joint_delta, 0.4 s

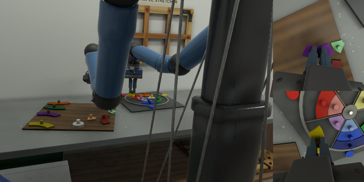R joints -18 42 60 0 -102 32, 641 -29 76, 0 1 -100, -24 -97 -1, 10. L joints -1 18 100 10 -111 -45, 553 168 78, 13 -16 -98, -77 -63 1, 10. Torso joints 676. Base. Camera -544 402 409, 90 -35 -26, -35 -94 4

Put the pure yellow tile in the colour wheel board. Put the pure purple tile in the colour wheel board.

R589507488499503233490 L414571389505534464490 B500500500
